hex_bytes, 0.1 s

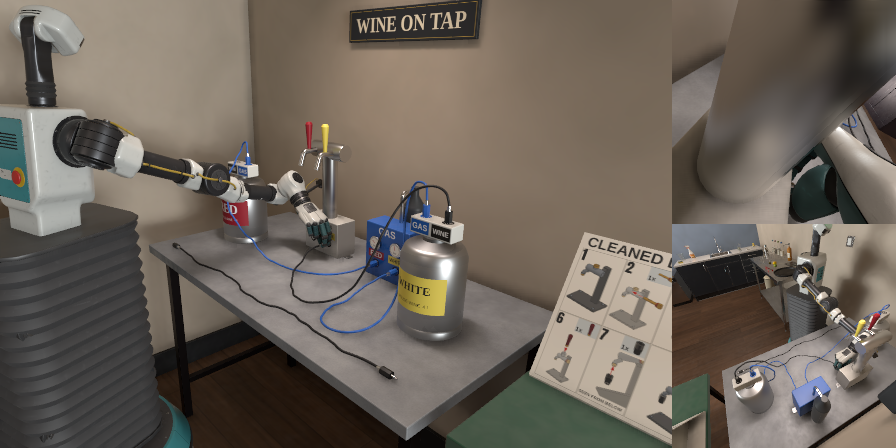R -39 570 1512, 19 98 -2, 55 -13 -83, 8, tips 12 40 122, 24 63 126, 4 62 126, -11 43 56, -22 42 51. Base. Camera 1363, 0 32 95, 100 -1 0

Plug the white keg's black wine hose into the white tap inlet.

7F7807809800800800FFF800800800800800800800800800800800800800800800800800800
